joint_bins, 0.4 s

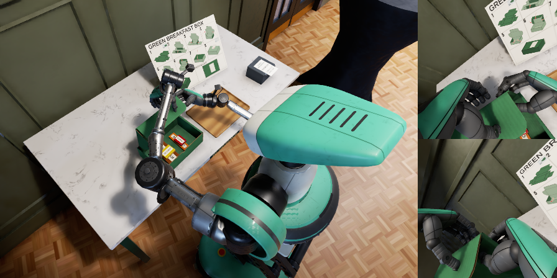R joints 13 18 -7 99 93 -32 14, 569 -93 983, 22 98 -3, 97 -21 13, 10, tips 15 34 123, 17 59 124, 5 60 124, -12 60 120, -28 61 110. L joints 87 8 -71 75 54 -91 57, 562 -60 1012, -19 0 -98, -98 6 19, 53, tips 16 -12 124, 21 -80 125, 4 -79 125, -12 -79 121, -27 -82 109. Torso joints 264. Base. Camera 28 409 1864, 30 -44 -85, -80 -60 3

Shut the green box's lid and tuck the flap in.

124 157 134 141 111 123 150 152 128 108 128 130 142 129 127 142 129 128 144 129 129 146 127 128 128 128 128 128 128 128 119 127 126 128 128 129 129 128 128 128 128 128 128 128 128 128 128 128 128 128
